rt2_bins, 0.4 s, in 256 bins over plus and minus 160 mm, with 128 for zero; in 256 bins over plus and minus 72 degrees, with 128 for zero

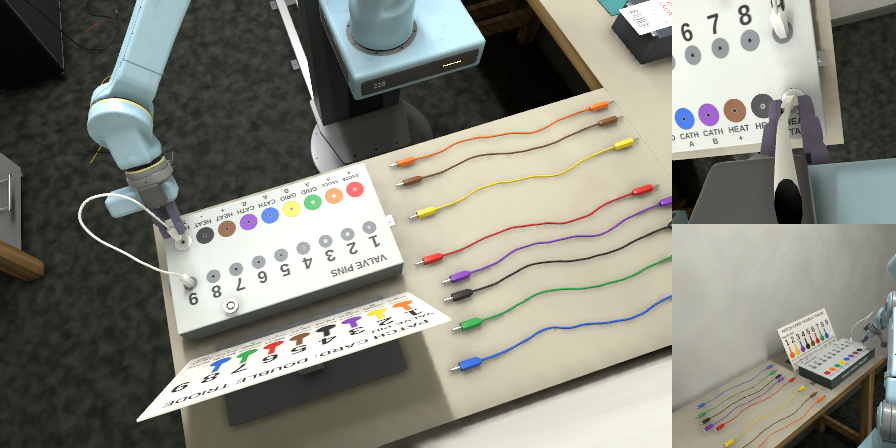R 480 -520 107, 59 1 -81, 0 -100 -1, 13. Camera 871 -313 780, -42 7 -91, 30 95 -7

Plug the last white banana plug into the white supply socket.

0 128 128 114 128 128 128 231
